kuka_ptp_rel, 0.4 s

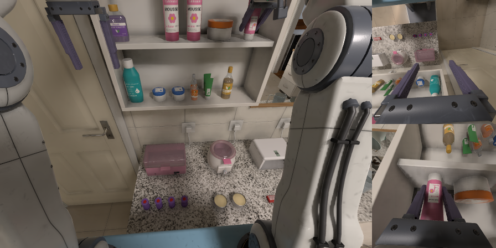R joints 11 20 48 6 67 -8, 850 -270 684, 70 -4 -71, 5 100 0, 40. L joints 0 12 54 0 114 0, 636 185 643, 0 0 -100, 0 100 0, 80. Torso joints 881. Camera 245 -6 771, 76 -5 -65, -7 -100 0

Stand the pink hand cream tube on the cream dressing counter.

R: PTP_REL {A1 0.26, A2 -1.16, A3 -0.53, A4 0.13, A5 1.73, A6 -0.07}
R: GRIP(30.4)
